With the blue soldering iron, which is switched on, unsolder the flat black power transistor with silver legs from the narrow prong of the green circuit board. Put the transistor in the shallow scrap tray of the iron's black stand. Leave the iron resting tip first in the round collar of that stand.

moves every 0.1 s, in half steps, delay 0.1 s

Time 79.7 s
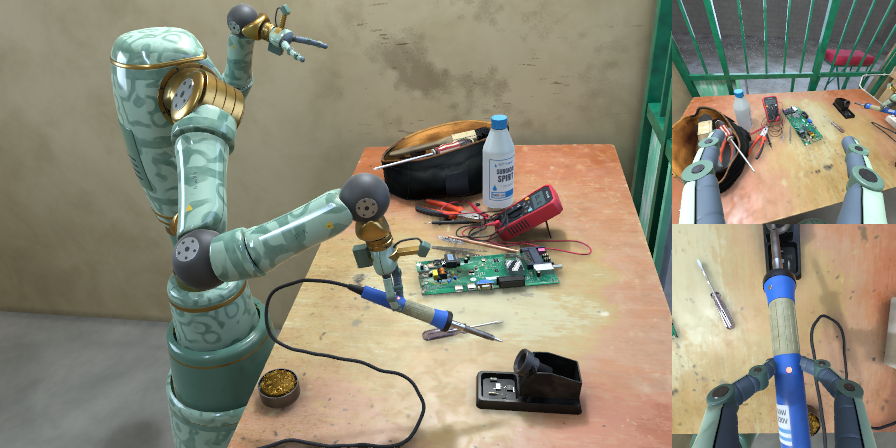C530 R511644434520598496481500402012t500491595i500514596e443620437 L482587573583537458455498411083t500550596i500451597e422624615

R514510498498502504500
R513510497500502503500
R511508498500502503500
R510506499500502503500
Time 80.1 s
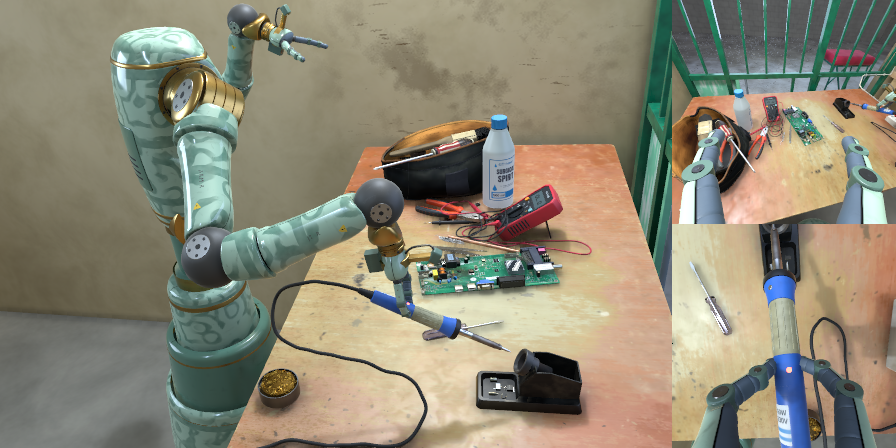C530 R515647433516599495479499402012t500491595i500514596e447619437 L482587573583537458455498411083t500550596i500451597e422624615

R507506499500502503500
R507504499500502503500
hold
R500498500
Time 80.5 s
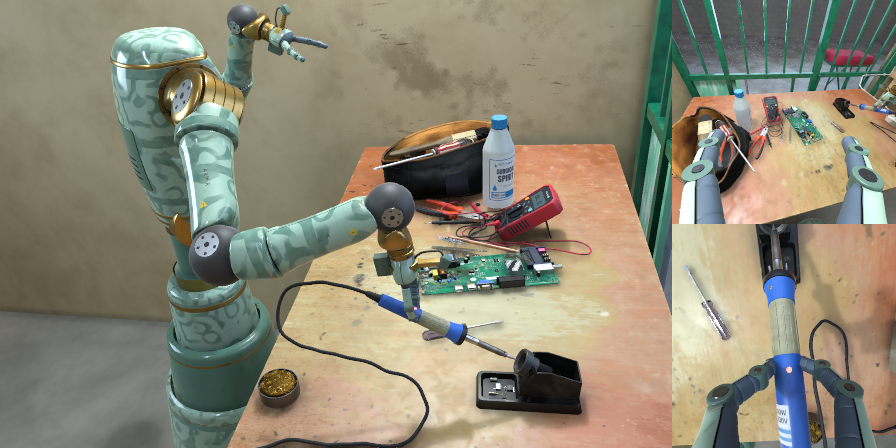C530 R517648433514599495478498402012t500491595i500514596e449619437 L482587573583537458455498411083t500550596i500451597e422624615

hold
hold
R503498500
R507498499
R511500498
